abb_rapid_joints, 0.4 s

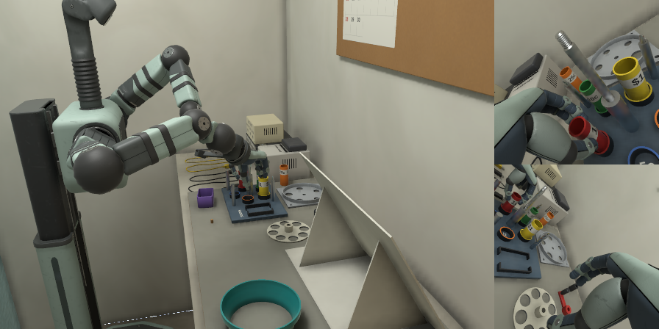R joints 145 79 51 116 48 -15 -85, 474 -279 187, 18 13 -97, 73 65 22, 51, tips 13 7 105, 20 71 106, 6 71 105, -8 34 55. L joints 130 -1 53 115 62 14 47, 485 22 87, 12 -16 -98, -92 -38 -5, 20, tips 13 -23 104, 20 -55 105, 5 -55 105, -8 -36 47. Torso joints 711. Base. Camera 280 -1306 620, 16 92 -35, 98 -18 -5
T_ROB_R: MoveAbsJ [145.0,78.7,50.6,116.4,47.6,-15.0,-84.9], vmax, fine, tool0;
T_ROB_R: g_MoveTo 51.3;
T_ROB_R: Set_thumb [12.5,7.2,104.6];
T_ROB_R: Set_index [20.3,70.9,105.7];
T_ROB_R: Set_middle [5.6,71.1,105.1];
T_ROB_R: Set_ring [-8.1,33.9,55.0];
T_ROB_L: MoveAbsJ [129.6,-1.4,53.2,115.0,61.7,14.0,47.1], vmax, fine, tool0;
T_ROB_L: g_MoveTo 19.6;
T_ROB_L: Set_thumb [12.6,-22.8,104.2];
T_ROB_L: Set_index [20.0,-54.9,105.1];
T_ROB_L: Set_middle [5.3,-55.0,104.9];
T_ROB_L: Set_ring [-8.3,-35.9,46.7];
Set_torso [711.2];
Set_base [0.0,0.0,0.0];

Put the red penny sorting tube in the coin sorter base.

T_ROB_R: MoveAbsJ [148.6,83.2,48.3,102.7,57.2,-20.2,-100.5], vmax, fine, tool0;
T_ROB_R: g_MoveTo 51.5;
T_ROB_R: Set_thumb [12.7,6.7,104.6];
T_ROB_R: Set_index [20.2,71.1,105.7];
T_ROB_R: Set_middle [5.5,71.3,105.1];
T_ROB_R: Set_ring [-8.1,33.8,54.9];
T_ROB_L: MoveAbsJ [134.7,2.8,54.7,117.3,61.1,10.3,42.0], vmax, fine, tool0;
T_ROB_L: g_MoveTo 36.5;
T_ROB_L: Set_thumb [12.5,-13.5,104.3];
T_ROB_L: Set_index [19.4,-65.0,105.1];
T_ROB_L: Set_middle [5.3,-64.9,104.9];
T_ROB_L: Set_ring [-8.3,-34.4,50.2];
